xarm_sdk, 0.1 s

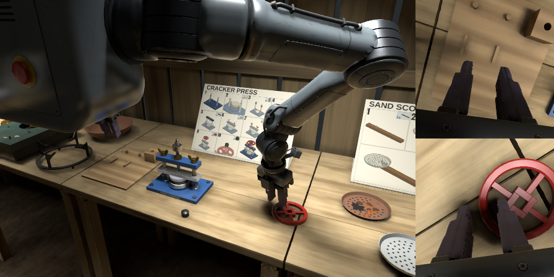R 405 -346 36, 23 -10 -97, -40 -92 0, 32. L 402 286 153, 30 3 -95, 11 -99 0, 31. Base. Camera -368 -486 595, 82 40 -42, 43 -90 -2
right.set_servo_cartesian([404.7, -345.5, 35.7, -179.9, -14.2, -23.3])
right.set_gripper_position(290)
left.set_servo_cartesian([401.6, 286.0, 152.9, 179.9, -17.4, 6.5])
left.set_gripper_position(277)
base.move(0.0, 0.0, 0.0)

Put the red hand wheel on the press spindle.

right.set_servo_cartesian([406.7, -345.5, 25.7, -179.9, -14.1, -23.4])
right.set_gripper_position(200)
left.set_servo_cartesian([401.8, 286.1, 153.1, 179.9, -17.4, 6.5])
base.move(0.1, 0.1, 0.0)
